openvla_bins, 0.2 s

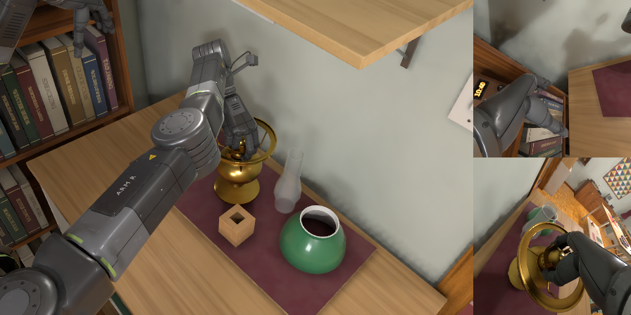R 9 -23 985, -5 73 68, 59 57 -57, 37, tips 15 20 124, 24 72 125, 6 72 125, -10 43 56, -22 42 50. L -320 -265 924, -6 69 72, -38 65 -66, 96, tips 15 12 123, 21 -106 124, 4 -106 125, -13 -107 122, -28 -104 102. Base. Camera 850, 5 -69 -72

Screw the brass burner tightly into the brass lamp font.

128 128 128 128 125 125 65 126 106 133 130 142 131 128 139 133 128 128 128 128 128 128 128 128 128 128 128 128 255 128 128 128 128 128 128 128 128 128 128 128 128 128 128 128 128 128 128
